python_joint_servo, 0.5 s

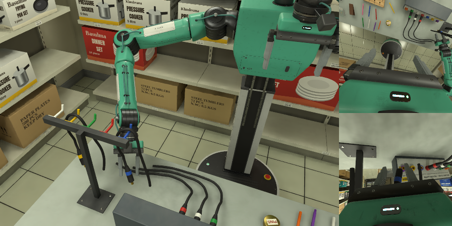R joints 50 72 -78 95 62 -20 16, 635 -458 107, 67 22 -71, -33 95 -1, 51. L joints 122 12 -92 74 -61 103 -115, 579 -5 603, 0 0 -100, 0 -100 0, 110. Torso joints 797. Camera 1217 -136 921, -75 -21 -63, -27 96 1
right.servo_j([0.869, 1.257, -1.362, 1.652, 1.079, -0.355, 0.276])
right.gripper.move(0.051)
left.servo_j([2.138, 0.209, -1.603, 1.285, -1.057, 1.801, -2.012])
left.gripper.move(0.110)
torso.move(0.797)

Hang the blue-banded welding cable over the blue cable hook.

right.servo_j([0.832, 1.381, -1.338, 1.798, 1.021, -0.355, 0.355])
left.servo_j([2.138, 0.210, -1.602, 1.287, -1.057, 1.800, -2.011])
